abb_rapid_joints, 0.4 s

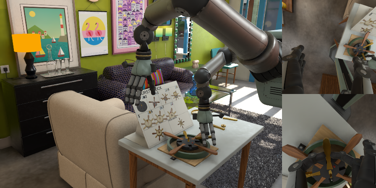R joints 80 13 -105 106 -71 -6 53, 361 12 66, -15 8 -99, -61 78 16, 10, tips 0 -17 129, 23 91 138, 0 10 131, -23 91 138. L joints 147 51 -142 110 -76 29 -128, 478 365 351, 0 0 -100, 9 -100 0, 126, tips 0 76 145, 23 -74 147, 0 -74 147, -23 -74 147. Torso joints 800. Base. Camera -109 1091 640, 61 -74 -29, -77 -64 1
T_ROB_R: MoveAbsJ [79.9,13.4,-105.0,105.9,-70.9,-5.8,52.5], vmax, fine, tool0;
T_ROB_R: g_MoveTo 9.6;
T_ROB_R: Set_thumb [0.0,-17.0,129.1];
T_ROB_R: Set_index [23.0,91.0,137.9];
T_ROB_R: Set_middle [0.0,10.2,130.7];
T_ROB_R: Set_ring [-23.0,91.1,137.8];
T_ROB_L: MoveAbsJ [147.3,51.2,-142.3,110.3,-76.4,28.8,-127.8], vmax, fine, tool0;
T_ROB_L: g_MoveTo 126.1;
T_ROB_L: Set_thumb [0.0,75.7,144.9];
T_ROB_L: Set_index [23.0,-74.0,146.6];
T_ROB_L: Set_middle [0.0,-74.0,146.6];
T_ROB_L: Set_ring [-23.0,-74.0,146.6];
Set_torso [799.6];
Set_base [0.0,0.0,0.0];

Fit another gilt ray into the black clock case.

T_ROB_R: MoveAbsJ [79.9,13.1,-106.3,105.3,-69.4,-6.1,52.4], vmax, fine, tool0;
T_ROB_R: g_MoveTo 0.0;
T_ROB_R: Set_thumb [0.0,-15.4,128.3];
T_ROB_R: Set_index [23.0,91.1,137.8];
T_ROB_R: Set_middle [0.0,6.6,128.9];
T_ROB_R: Set_ring [-23.0,91.2,137.4];
T_ROB_L: MoveAbsJ [147.3,51.2,-142.3,110.2,-76.4,28.8,-127.9], vmax, fine, tool0;
Set_base [-0.1,-0.1,0.0];
